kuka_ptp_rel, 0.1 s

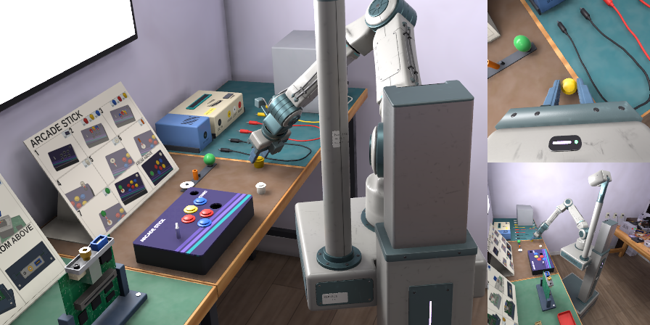R joints 14 56 56 119 -126 34 -85, 545 296 33, 49 36 -79, 59 -80 0, 32. Torso joints 495. Base. Camera -1238 284 867, 90 3 -43, -1 -100 -9

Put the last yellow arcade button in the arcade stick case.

PTP_REL {A1 0.12, A2 -0.98, A3 0.23, A4 0.26, A5 0.88, A6 -0.37, A7 -0.26}
GRIP(26.9)
